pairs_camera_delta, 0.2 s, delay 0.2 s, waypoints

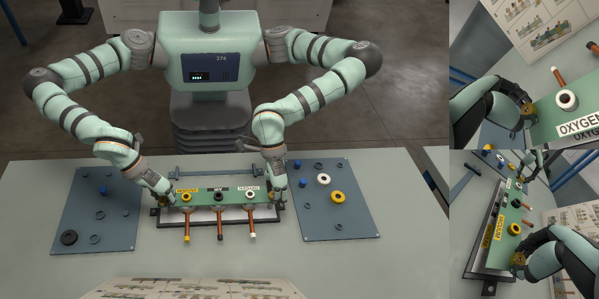R -161 129 799, -4 66 75, 91 34 -25, 18, tips 12 23 104, 21 54 106, 5 54 105. L 127 120 818, -2 65 76, -37 -71 60, 18, tips 13 -25 104, 20 -55 105, 5 -55 105. Base. Camera 771, 2 -66 -75

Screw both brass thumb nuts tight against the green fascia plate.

R: position x=+1 y=+0 z=+1 rotation rx=-1.2 ry=+31.4 rz=+35.5 grip=-14 thumb thumb_x=+3 thumb_y=+14 thumb_z=-4 index index_x=-2 index_y=-9 index_z=-2 middle middle_x=+0 middle_y=-7 middle_z=-2 | L: position x=+0 y=+0 z=+0 rotation rx=-0.8 ry=+30.8 rz=+36.4 grip=-14 thumb thumb_x=+0 thumb_y=-15 thumb_z=-5 index index_x=-1 index_y=+8 index_z=-3 middle middle_x=+0 middle_y=+8 middle_z=-3 | base forward=+0 left=+1 turn_left=+0.0
